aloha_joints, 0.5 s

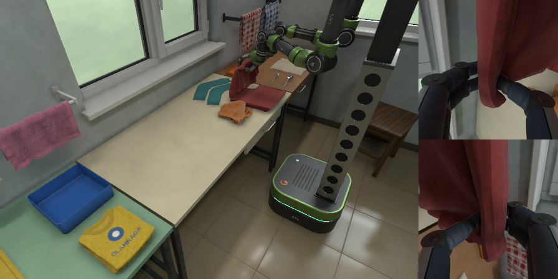R joints -20 -3 103 -5 -86 19, 559 -98 377, 81 0 -59, 59 0 81, 6, tips 0 -9 141, 12 14 146, -12 15 146. L joints -21 -3 104 -5 -88 21, 556 91 385, 81 0 -59, -59 0 -81, 4, tips 0 9 141, 12 -13 146, -12 -12 145. Torso joints 794. Base. Camera -128 1383 979, 46 -63 -62, -82 -57 -3
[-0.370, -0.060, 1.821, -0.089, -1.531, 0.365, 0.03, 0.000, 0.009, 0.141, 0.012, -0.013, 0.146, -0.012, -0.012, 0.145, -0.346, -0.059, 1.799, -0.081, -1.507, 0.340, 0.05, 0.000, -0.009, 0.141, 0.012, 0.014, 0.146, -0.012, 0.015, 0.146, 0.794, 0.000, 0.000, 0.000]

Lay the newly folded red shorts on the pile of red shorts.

[-0.398, -0.129, 1.766, -0.100, -1.395, 0.406, 0.00, 0.000, -0.009, 0.132, 0.012, 0.005, 0.137, -0.012, 0.005, 0.137, -0.372, -0.124, 1.740, -0.098, -1.368, 0.378, 0.00, 0.000, 0.008, 0.132, 0.012, -0.005, 0.137, -0.012, -0.004, 0.138, 0.794, 0.000, 0.000, 0.000]
